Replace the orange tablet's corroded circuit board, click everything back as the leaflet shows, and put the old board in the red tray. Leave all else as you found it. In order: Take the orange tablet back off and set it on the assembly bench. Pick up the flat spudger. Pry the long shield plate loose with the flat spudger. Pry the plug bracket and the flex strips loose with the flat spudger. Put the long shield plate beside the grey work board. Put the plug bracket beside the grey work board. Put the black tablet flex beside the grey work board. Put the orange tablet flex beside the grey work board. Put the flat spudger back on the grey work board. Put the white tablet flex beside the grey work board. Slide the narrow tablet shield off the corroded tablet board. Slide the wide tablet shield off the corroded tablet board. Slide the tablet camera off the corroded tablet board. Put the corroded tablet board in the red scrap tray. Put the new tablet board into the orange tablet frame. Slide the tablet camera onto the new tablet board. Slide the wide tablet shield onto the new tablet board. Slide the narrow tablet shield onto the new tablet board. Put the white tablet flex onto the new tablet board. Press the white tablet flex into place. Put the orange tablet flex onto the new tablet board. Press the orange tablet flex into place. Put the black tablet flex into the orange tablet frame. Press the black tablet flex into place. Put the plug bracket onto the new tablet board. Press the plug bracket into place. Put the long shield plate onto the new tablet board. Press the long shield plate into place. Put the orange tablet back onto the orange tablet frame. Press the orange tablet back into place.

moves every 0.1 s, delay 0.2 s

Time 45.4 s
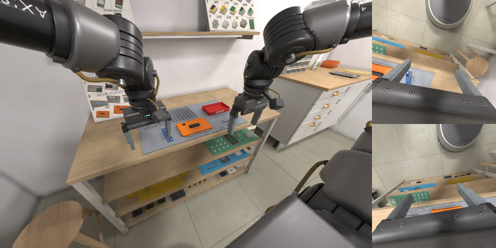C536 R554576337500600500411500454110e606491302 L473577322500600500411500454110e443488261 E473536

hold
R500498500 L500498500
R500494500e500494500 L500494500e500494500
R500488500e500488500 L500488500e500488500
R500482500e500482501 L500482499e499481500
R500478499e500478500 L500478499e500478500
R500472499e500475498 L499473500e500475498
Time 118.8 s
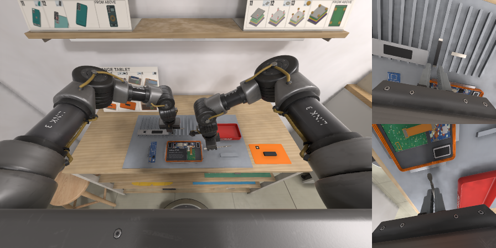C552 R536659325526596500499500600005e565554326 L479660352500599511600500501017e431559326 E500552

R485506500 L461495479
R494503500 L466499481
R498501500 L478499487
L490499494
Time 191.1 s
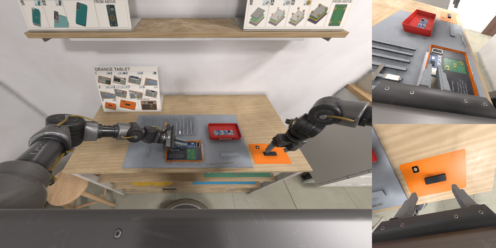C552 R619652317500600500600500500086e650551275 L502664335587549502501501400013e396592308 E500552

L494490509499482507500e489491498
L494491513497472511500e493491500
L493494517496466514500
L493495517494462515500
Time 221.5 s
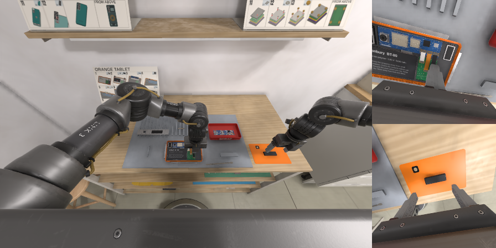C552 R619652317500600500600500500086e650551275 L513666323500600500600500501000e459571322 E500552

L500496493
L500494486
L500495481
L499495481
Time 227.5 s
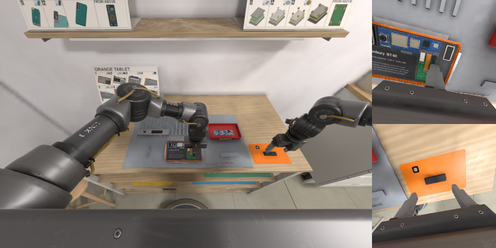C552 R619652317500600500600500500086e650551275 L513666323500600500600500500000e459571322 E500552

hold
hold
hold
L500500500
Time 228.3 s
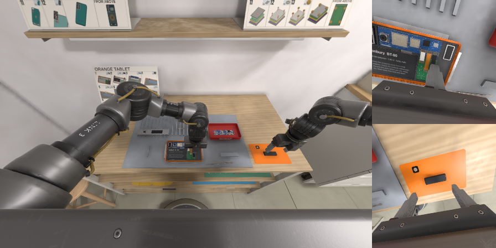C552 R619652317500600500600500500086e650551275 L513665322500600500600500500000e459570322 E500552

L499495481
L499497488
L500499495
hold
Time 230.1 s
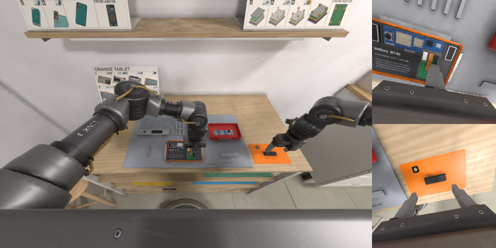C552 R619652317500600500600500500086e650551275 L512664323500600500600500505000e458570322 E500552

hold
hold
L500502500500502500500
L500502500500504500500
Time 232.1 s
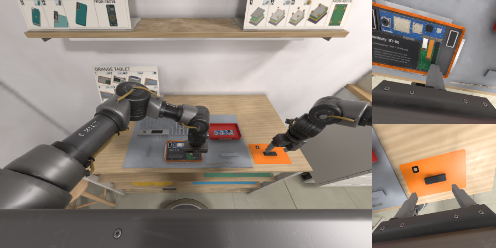C552 R619652317500600500600500500086e650551275 L513663316500600500600500500000e459570322 E500552

L500507515
L500509509
L500509504
L499510502
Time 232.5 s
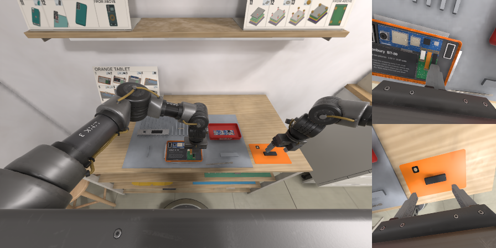C552 R619652317500600500600500500086e650551275 L513666322500600499600500500000e459571322 E500552

L499511502
hold
hold
L499510502
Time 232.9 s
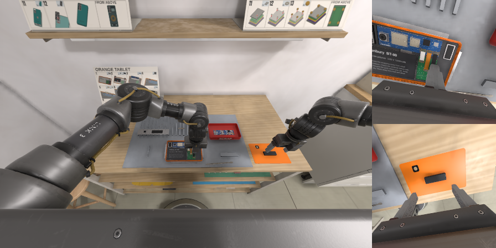C552 R619652318500600500600500500086e650551276 L514666323500600500600500500000e459571323 E500552

L499507502
L499504502
L499501502
L499498502
hold
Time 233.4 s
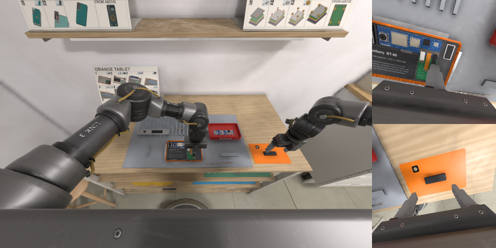C552 R619652318500600500600500500086e650551276 L513666323500600499600500500000e459571322 E500552

L500500500
L500502499
L500503499
hold
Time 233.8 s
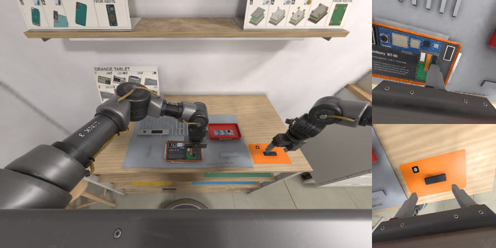C552 R619652317500600500600500500086e650551275 L513665323500600500600500500000e459571322 E500552

hold
L500501500
L500499500
L500497500
L500496499
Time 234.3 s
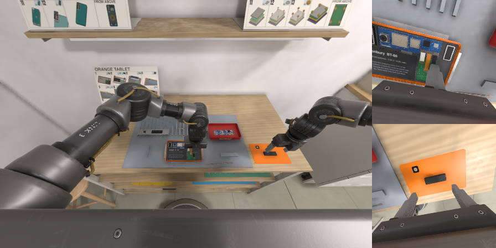C552 R619652317500600500600500500086e650551275 L513665323500600500600500500000e459571322 E500552

L499496494
L499497487
L499497479
L499497475
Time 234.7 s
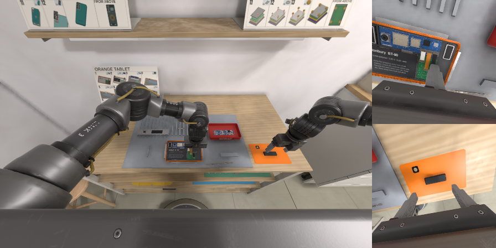C552 R619652317500600500600500500086e650551275 L513664322500600500600500500000e459570322 E500552

L499496477e503497500
L499497482e506493500
L500498490e505493500
L500500496
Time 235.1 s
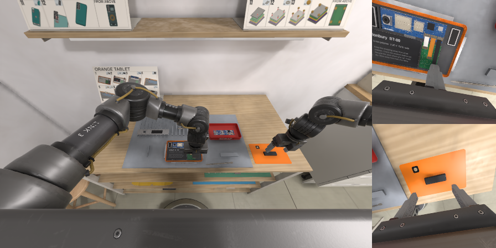C552 R619652317500600500600500500086e650551275 L513663313500600500600500500000e458570322 E500552

hold
hold
hold
L500500503
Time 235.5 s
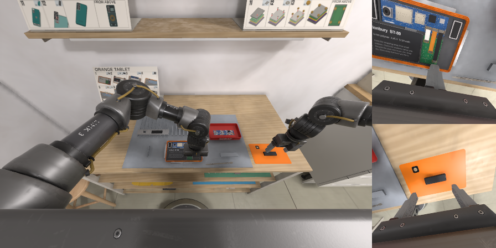C552 R619652317500600500600500500086e650551275 L513663311500600500600500500000e459569322 E500552

L500501507
L500502513500499500500
L499503518
L499503522500499500500
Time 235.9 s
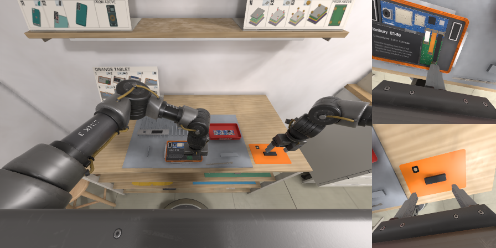C552 R619652317500600500600500500086e650551275 L513663312500600500600500500000e459569322 E500552

L499503522500499500500
L500502517500499500500
L500501511
hold
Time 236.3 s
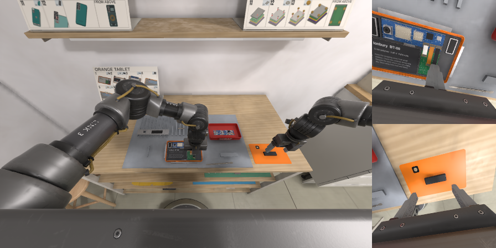C552 R619652317500600500600500500086e650551275 L513664319500600500600500502000e459569322 E500552

hold
L500501500
L500503500
L500504500
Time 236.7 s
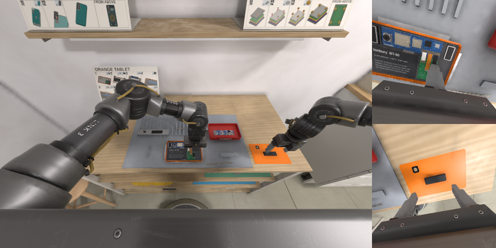C552 R619652317500600500600500500086e650551275 L513664323500600499600500502000e459569322 E500552

L500504500
hold
hold
L499501499500501500500
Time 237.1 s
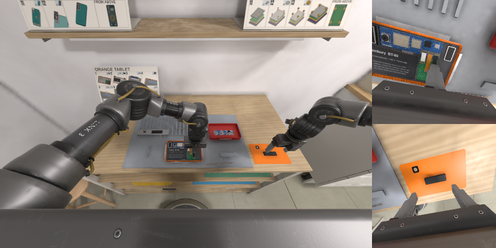C552 R619652317500600500600500500086e650551275 L513666323499600500600501502000e459570322 E500552

L499501499500502500500
hold
hold
hold
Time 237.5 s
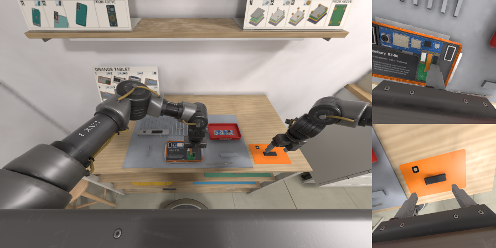C552 R619652317500600500600500500086e650551275 L513666323500600500600500501000e459569322 E500552

L500501500
hold
L500502500
L500504500
L500506500
L500507500
L500508500
L500509500
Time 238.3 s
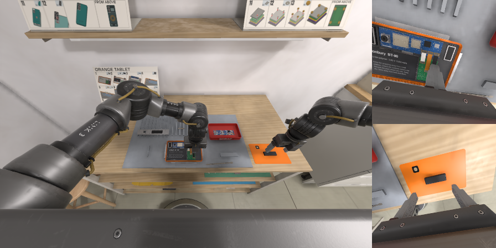C552 R619652317500600500600500500086e650551276 L513666323499600500600501500000e459570322 E500552

hold
hold
hold
L499508500
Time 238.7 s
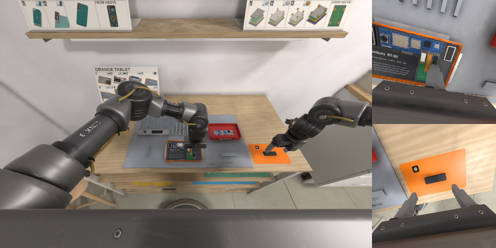C552 R620652318500600500600500500086e650551276 L513666324499600500600501501000e460570323 E500552

L499506500
L499503500
L500499500
L500497500
hold
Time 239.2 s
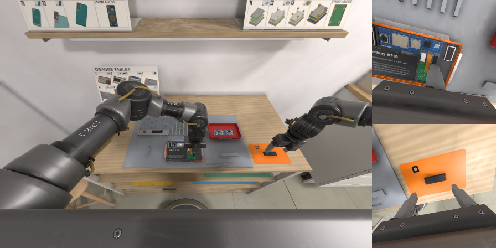C552 R619652317500600500600500500086e650551276 L513666323499600500600501500000e459570322 E500552

L499500499
L499502499
L499503500
L500502500
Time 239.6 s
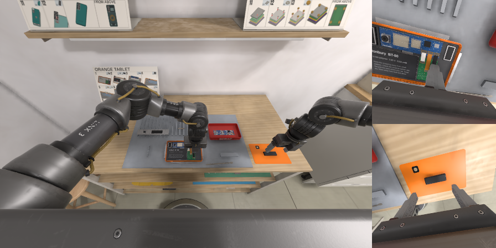C552 R619652317500600500600500500086e650551275 L513666323499600500600501501000e459569322 E500552

L500501500
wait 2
L499497501500502500500
L498494504500505500517
L493489513501513500500
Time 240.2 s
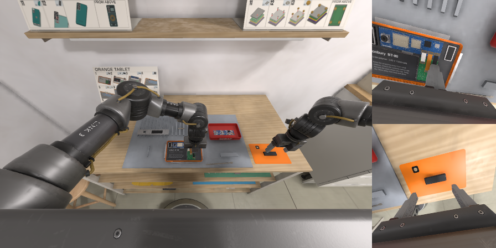C552 R619652317500600500600500500086e650551275 L513666323499600500600501501000e459570322 E500552

L487488521502523500500
L481488532502534500500
L477491538502542499500
L475492542503545498500e480476506
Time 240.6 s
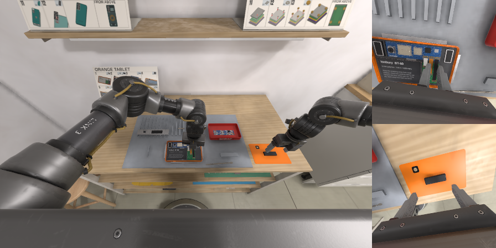C552 R619652317500600500600500500086e650551275 L510662327499600501599501484017e457565323 E500552

L475492541503546498500
L475491541502547498500
L476492540502546498500
L477492540502545497500e484491502
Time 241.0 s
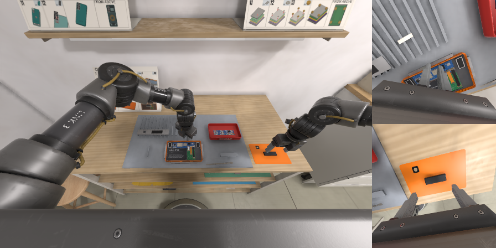C552 R619652317500600500600500500086e650551275 L501659343503600504572501431017e450556325 E500552

L479493536501541497500e488496502
L483495527501532498500e491501502
L489496518501522499500e495504501
L495498508500511499500
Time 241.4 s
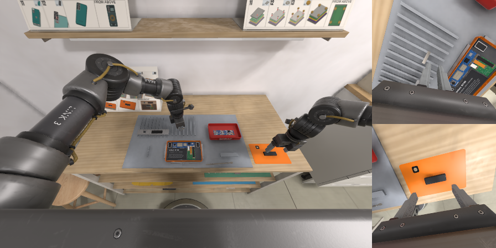C552 R619652317500600500600500500086e650551275 L492656358508600502521500402017e444552326 E500552

L499499503
hold
hold
hold
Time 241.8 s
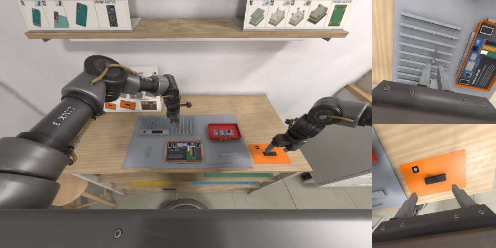C552 R619652317500600500600500500086e650551275 L489655363511599500501500400017e443553326 E500552

L503504500
L508509500500500499500
L514516500500500498500
L517520501500500497500
L515520500
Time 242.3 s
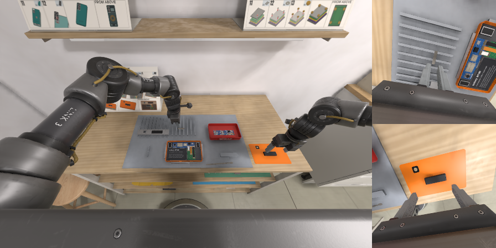C552 R619652317500600500600500500086e650551275 L490656363511599500501500400017e444555326 E500552

L510517500
L505510500501500499500
L502505500
L499502500
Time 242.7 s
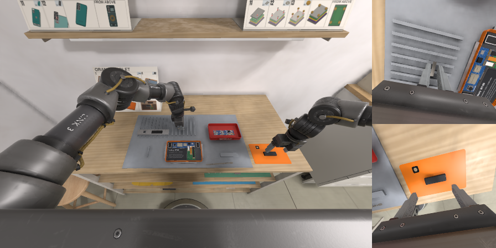C552 R619652317500600500600500500086e650551275 L496664363513599500501500400017e449562325 E500552

hold
hold
L500500500500500500497
hold
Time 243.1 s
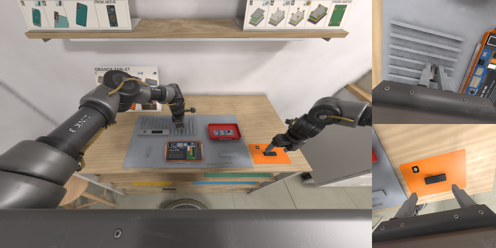C552 R619652317500600500600500500086e650551275 L497666363514599501501501400017e449563325 E500552

hold
L500500500500500500497
hold
L500500500500500500497
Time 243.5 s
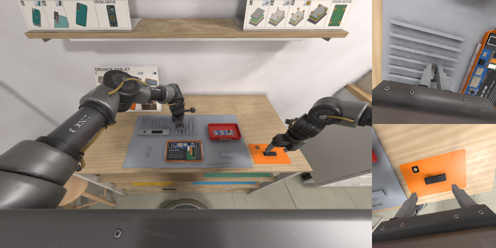C552 R619652317500600500600500500086e650551275 L497666363514599501501501400014e449563325 E500552

hold
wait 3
L500498499
L500495498
L503491492
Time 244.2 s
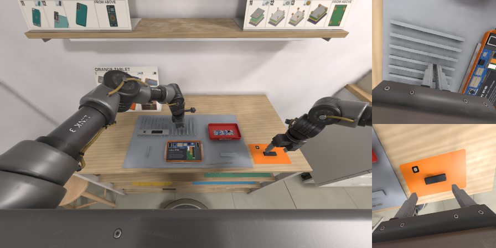C552 R619652317500600500600500500086e650551275 L497666363514599501501501400009e449563325 E500552

L508490483
L515492469
L519494458
L522497451
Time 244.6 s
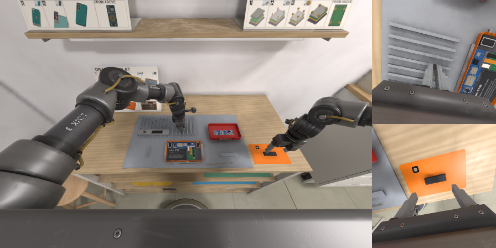C552 R619652317500600500600500500086e650551275 L498663360514599501501501400009e448560325 E500552

L522498451
L520502457
L516504464
L510506476
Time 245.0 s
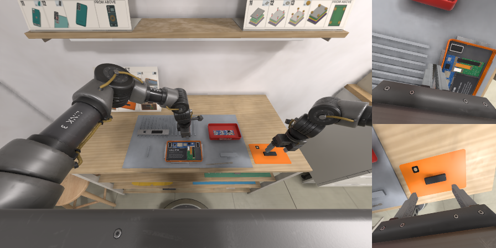C552 R619652317500600500600500500086e650551275 L505662345514599501501501400009e447559326 E500552

L506505486
L503503495
L501501498
hold
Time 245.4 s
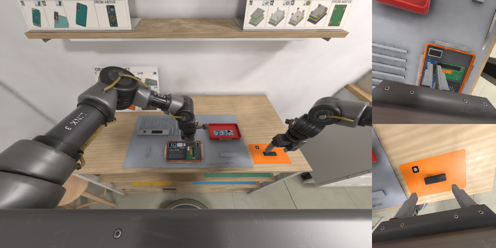C552 R619652317500600500600500500086e650551275 L511663332514599501501501400009e450561325 E500552

hold
L500503499
L500505499
L500506499
L500505500500500500506
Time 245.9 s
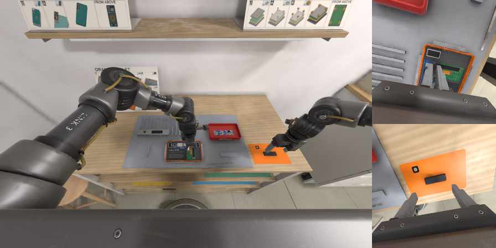C552 R619652317500600500600500500086e650551275 L511664331514599501500501400009e450561325 E500552

hold
hold
hold
hold
